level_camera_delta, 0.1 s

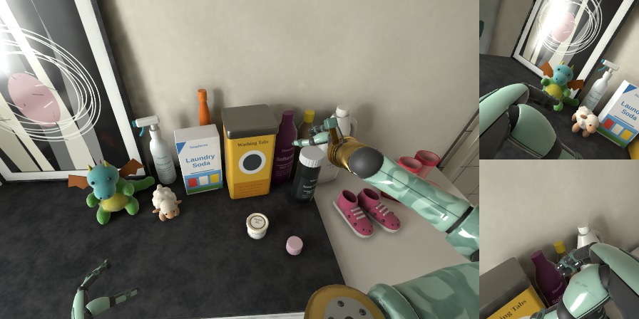R 163 362 490, -68 45 58, 68 7 73, 62, tips 13 1 105, 18 76 105, 4 77 105. L -254 532 219, 53 31 79, 83 -1 -55, 81, tips 13 10 103, 18 -88 104, 3 -89 105. Camera 717, 0 67 75, 100 0 0

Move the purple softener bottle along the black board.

R512511528512514505493t500505500i500498500m500499500 L516506505503517499500t500500500i500499500m500500500
